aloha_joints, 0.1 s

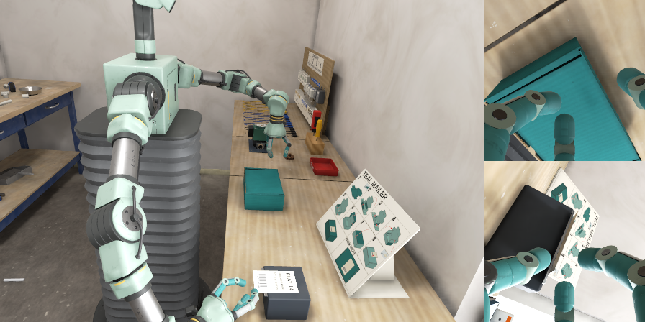R joints 6 65 -59 48 -10 100 8, 362 -487 80, 68 73 -5, 7 0 100, 27, tips 0 -22 147, 19 11 147, -19 11 147. L joints 78 43 -89 99 -131 101 24, 504 226 160, 0 0 -100, 100 -2 0, 39, tips 0 56 146, 10 -6 147, -12 -7 147. Torso joints 464. Base. Camera 294 -1084 721, 5 91 -42, 100 -3 6
[1.363, 0.745, -1.554, 1.725, -2.290, 1.766, 0.424, 0.27, 0.000, 0.056, 0.146, 0.010, -0.006, 0.147, -0.012, -0.007, 0.147, 0.111, 1.130, -1.021, 0.835, -0.170, 1.744, 0.133, 0.19, 0.000, -0.022, 0.147, 0.019, 0.011, 0.147, -0.019, 0.011, 0.147, 0.464, 0.000, 0.000, 0.000]

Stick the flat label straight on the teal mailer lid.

[1.363, 0.744, -1.554, 1.725, -2.290, 1.766, 0.424, 0.23, 0.000, 0.056, 0.146, 0.005, -0.003, 0.146, -0.007, -0.005, 0.147, 0.112, 1.130, -1.022, 0.834, -0.170, 1.745, 0.133, 0.19, 0.000, -0.022, 0.147, 0.019, 0.011, 0.147, -0.019, 0.011, 0.147, 0.464, 0.000, 0.000, 0.000]
